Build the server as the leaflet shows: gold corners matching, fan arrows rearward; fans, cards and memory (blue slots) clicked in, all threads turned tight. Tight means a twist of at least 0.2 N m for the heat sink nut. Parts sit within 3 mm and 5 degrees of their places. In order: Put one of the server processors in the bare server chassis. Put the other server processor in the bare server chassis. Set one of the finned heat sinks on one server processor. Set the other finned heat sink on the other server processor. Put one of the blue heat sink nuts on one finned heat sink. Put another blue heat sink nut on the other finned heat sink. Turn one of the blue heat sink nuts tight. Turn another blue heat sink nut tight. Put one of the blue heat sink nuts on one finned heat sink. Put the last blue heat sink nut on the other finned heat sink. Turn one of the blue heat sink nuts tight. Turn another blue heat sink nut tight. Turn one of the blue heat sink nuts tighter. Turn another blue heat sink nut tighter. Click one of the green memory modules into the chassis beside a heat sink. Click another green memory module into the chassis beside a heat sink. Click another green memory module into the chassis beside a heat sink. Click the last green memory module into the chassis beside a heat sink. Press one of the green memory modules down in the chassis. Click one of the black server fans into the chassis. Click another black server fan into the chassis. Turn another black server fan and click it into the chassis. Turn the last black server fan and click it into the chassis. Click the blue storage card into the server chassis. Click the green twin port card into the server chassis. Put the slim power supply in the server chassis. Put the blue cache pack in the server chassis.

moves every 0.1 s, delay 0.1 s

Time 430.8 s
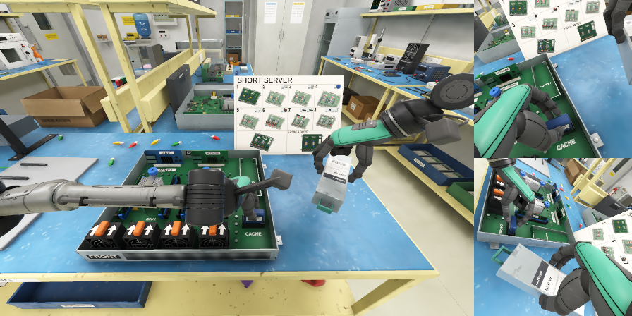C537 R559569328500600499420501559049t514514624i524577625m506578626r490543556l478542551e627531247 L512588314536593502504500400018t515471624i524438625m506437625r490457556l478458551e410548283

R479497512501536500500e492489518 L459472505501514505500t500501500r500500503l500502504
R479497512500536499500 L445486505501518507500r500501505l500501503
R479497513500536499500 L438494505501521508500i500499500r500503505l501501505
R480497513501536500500 L438496506502521508500r500502505l501501504
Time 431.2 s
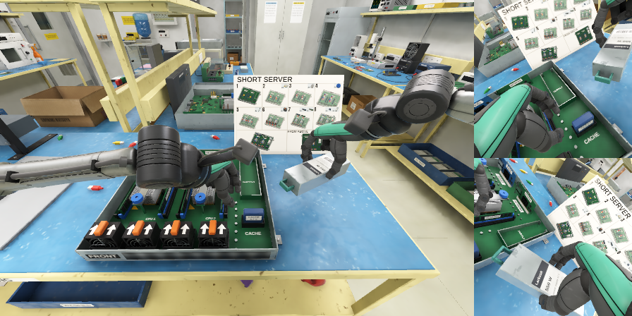C537 R551569333499600499459501591049t514514624i524577625m506578626r490543556l478542551e624527253 L497577315528596497486501401024t514473624i524434625m506434625r490457559l478460554e396541273

R481498513501536500500 L439497506503521508500r500500503l501501504
R481498513500536500500e469484539 L440497505503521508500r500499503l500500502
R480497513500536499500e464483539 L439497505504521507500r500500502l500500502
R480497513500536499500e460485538 L438498505504521507500
